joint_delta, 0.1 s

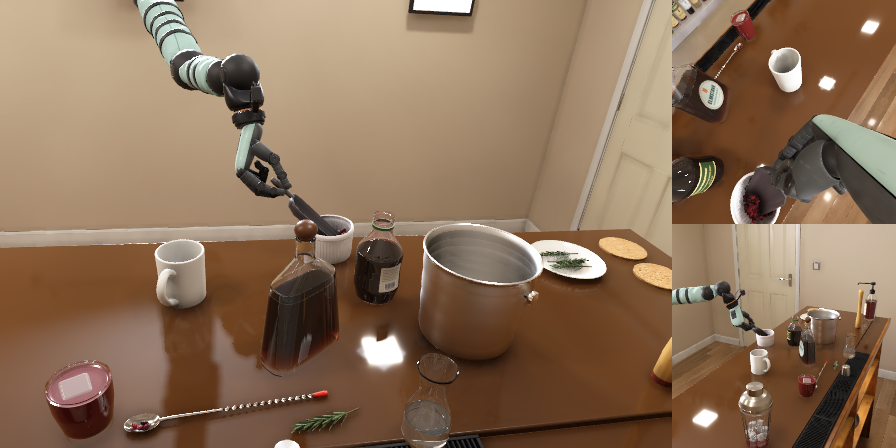R joints 52 62 44 -4 -78 113, 521 -610 145, 79 -7 -61, -56 -50 -66, 1, tips 15 37 124, 21 54 125, 5 53 125, -12 43 56, -28 40 51. Torso joints 597. Base. Camera 716 -1482 537, -8 88 -46, 99 13 6

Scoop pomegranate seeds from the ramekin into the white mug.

R532496497339519647499t503528487i498480490m500492496r500500499l500500500 B500500500
